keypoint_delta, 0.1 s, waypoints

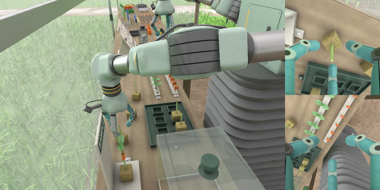R 94 248 954, 0 100 0, 100 0 9, 54, tips 0 -35 146, 30 18 147, -30 18 147. L -117 456 509, 1 100 0, -82 0 57, 53, tips 0 35 147, 30 -17 146, -30 -17 146. Base. Camera 539, -4 54 84, 100 7 0

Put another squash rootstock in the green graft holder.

R500500500505500501496500499t500500500i500500499m500500499 L501542500501500497495501503i500500500m501500500 B500500500
